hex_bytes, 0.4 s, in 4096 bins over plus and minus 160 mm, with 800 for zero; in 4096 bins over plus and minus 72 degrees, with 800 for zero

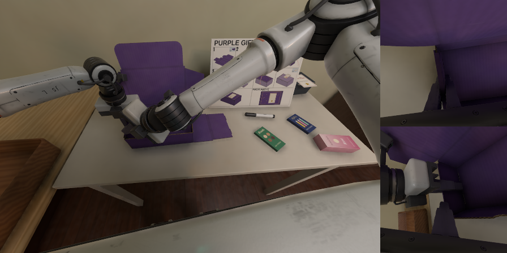R -223 355 267, -72 62 30, 57 78 -24, 0. L -238 432 324, -1 100 0, 99 0 12, 9. Base. Camera 1235, 0 78 62, 100 0 0

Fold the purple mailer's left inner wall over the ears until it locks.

80566D6DA800800800FF17FF80A7D3800800800F09800800800
